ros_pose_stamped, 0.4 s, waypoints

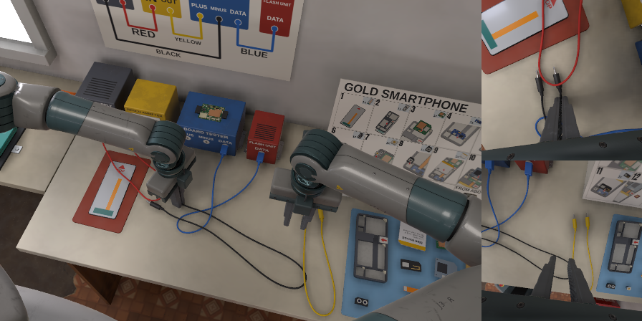R 466 -283 135, 0 0 -100, 0 -100 0, 25. L 508 10 12, -1 0 -100, 96 -27 -1, 3. Base. Camera 62 -233 985, 52 10 -85, 23 -97 2
right_pose: {position: {x: 0.4657, y: -0.2826, z: 0.1354}, orientation: {x: -1.000, y: -0.001, z: 0.002, w: 0.001}}
right_gripper: {position: 0.0249}
left_pose: {position: {x: 0.5084, y: 0.0095, z: 0.0121}, orientation: {x: -0.797, y: -0.604, z: 0.002, w: 0.003}}
left_gripper: {position: 0.0027}
base: {forward: 0.0000, left: 0.0000, turn_left: 0.000}

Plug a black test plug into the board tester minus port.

right_pose: {position: {x: 0.4656, y: -0.2826, z: 0.1354}, orientation: {x: -1.000, y: -0.001, z: 0.002, w: 0.001}}
left_pose: {position: {x: 0.5186, y: -0.0148, z: 0.0240}, orientation: {x: -0.797, y: -0.604, z: -0.002, w: 0.001}}
left_gripper: {position: 0.0000}
base: {forward: 0.0002, left: 0.0000, turn_left: 0.000}
